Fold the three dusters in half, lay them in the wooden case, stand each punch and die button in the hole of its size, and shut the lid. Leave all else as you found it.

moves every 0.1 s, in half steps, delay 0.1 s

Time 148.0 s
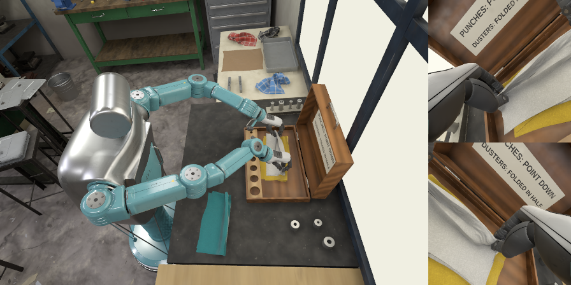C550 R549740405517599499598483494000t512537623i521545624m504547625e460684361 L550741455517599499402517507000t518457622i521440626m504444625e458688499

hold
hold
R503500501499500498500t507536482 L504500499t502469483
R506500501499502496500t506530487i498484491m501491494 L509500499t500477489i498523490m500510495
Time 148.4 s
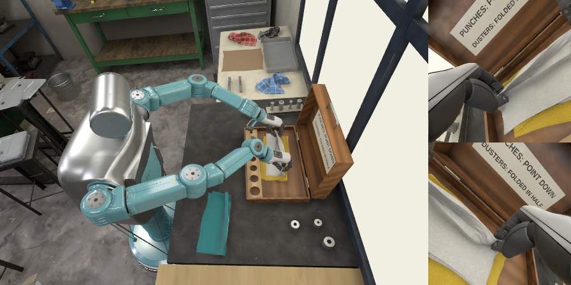C550 R550740405517599499598483494000t512537623i521545624m504547625e460684362 L550741455517599499402517507000t518457622i521440626m504444625e458689499

R506498501498502494500t504512497i499501499m500504499 L513500498t498498498i499507496m500499498
R507498500498500494500t503504500i500507501m501506500 L514500500499498498500t496506502i497502499m500498500
R507498500501500494500t504496501i500513501m502511500 L513500498t495513502i494494499m500493499
R507498500501500494500t504498501i501508500m501506500 L513500498499500496500t497511502i498497500m500496500e507492493
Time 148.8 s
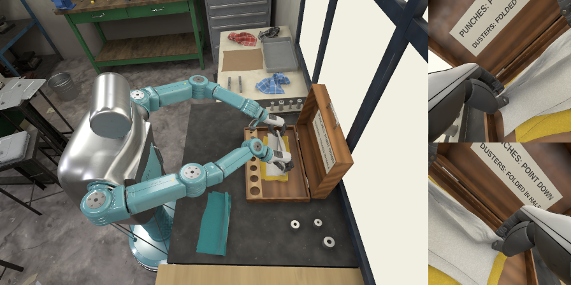C550 R551740405521598498598479494000t513539624i521552625m504553625e460685363 L553741455518598499402518506005t517461623i522442625m504441625e459689497

R506498498499500496500t502493501i500511500m500509500 L515498497501500494500t498512501i499492500m500493500e505496492
R506498498499500496500t500497500i500504500m500503500 L514498500501500494500t500503500i500498500m500499500e505502492
R506498501499500496500t500493500i500506500m500507500 L512498500499500496500t500505500i501494500m500494500
R507498500499500496500t500497500i500501500m500502500 L512498500499500496500t500501500i501498500m500498500
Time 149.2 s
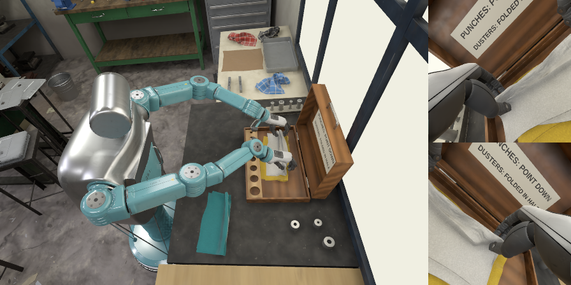C550 R552739405524597498597476493013t516533624i521562625m504561625e459685364 L556740454521598499402521506022t515472625i521435625m504435625e460688495

R504496499t500493500i500506500m500507500 L513496498499500496500t500506500i500493500m500493500
R504494499t500497500i500502500m500502500 L512496500499500496500t500502500i500498500m500499500
R503484501t500493500i500507500m500507500 L507486500t500506500i500494500m500494500
R498474501t500498500i500502500m500502500 L503474501t500502500i500499500m500499500
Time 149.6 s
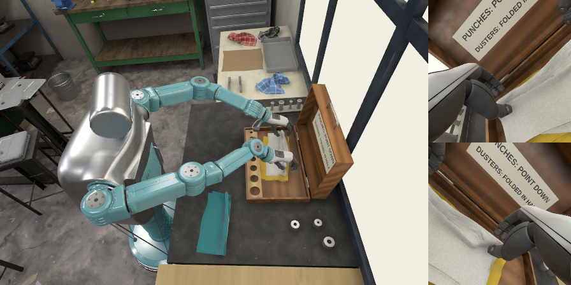C550 R554738405526597498596474493024t515527624i521566625m504567625e459685365 L558739454524597498403524506031t515476625i521430625m504430625e461689494

R493462500t500493500i500507500m500507500 L493456500t500507500i500494500m500493500
R486454500t500489500i500510500m500510500 L481448500t501511500i500489500m500489500
R472452501501500504500t500484500i500515500m500515500 L466448503t501513500i500487500m500487500
R463458502500500507500 L459454503499500503500
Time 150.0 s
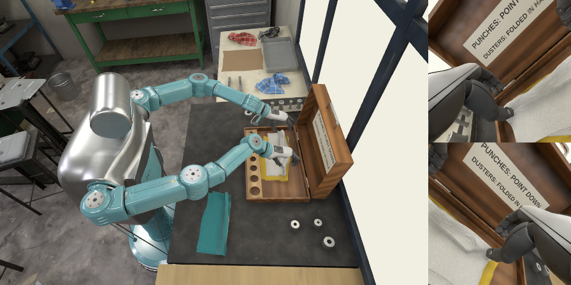C550 R551730405526597498596474493043t515518624i521576625m504576625e462680359 L556730454524597498403524506049t515485625i521421625m504420625e460686496

R474474500 L471470502
R490490499 Li500499500m500499500
R500500500 L500502500501500502500
hold
